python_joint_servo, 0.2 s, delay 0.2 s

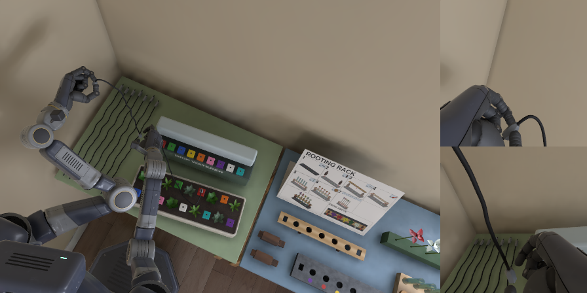R joints -47 37 29 75 4 -55 35, 590 143 196, 7 73 -68, 99 -10 0, 17, tips 17 25 107, 17 70 108, 6 44 74, -10 40 66, -21 39 59. L joints -34 82 44 112 -24 -87 11, 572 215 583, 75 -49 -44, -65 -66 -38, 1, tips 18 -35 106, 18 -58 108, 7 -45 62, -10 -43 55, -22 -42 51. Torso joints 626. Base. Camera 200 -272 1477, 36 7 -93, 40 -91 8
right.servo_j([-0.814, 0.651, 0.513, 1.315, 0.070, -0.960, 0.619])
right.gripper.move(0.017)
right.move_thumb(0.017, 0.025, 0.107)
right.move_index(0.017, 0.070, 0.108)
right.move_middle(0.006, 0.044, 0.074)
right.move_ring(-0.010, 0.040, 0.066)
right.move_little(-0.021, 0.039, 0.059)
left.servo_j([-0.589, 1.433, 0.775, 1.952, -0.416, -1.526, 0.190])
left.gripper.move(0.001)
left.move_thumb(0.018, -0.035, 0.106)
left.move_index(0.018, -0.058, 0.108)
left.move_middle(0.007, -0.045, 0.062)
left.move_ring(-0.010, -0.043, 0.055)
left.move_little(-0.022, -0.042, 0.051)
torso.move(0.626)
base.move(0.000, 0.000, 0.000)

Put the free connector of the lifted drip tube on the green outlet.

right.servo_j([-0.818, 0.659, 0.511, 1.302, 0.060, -0.951, 0.628])
right.gripper.move(0.016)
right.move_thumb(0.017, 0.027, 0.107)
right.move_index(0.017, 0.067, 0.108)
left.gripper.move(0.000)
left.move_thumb(0.019, -0.043, 0.102)
left.move_index(0.020, -0.050, 0.103)
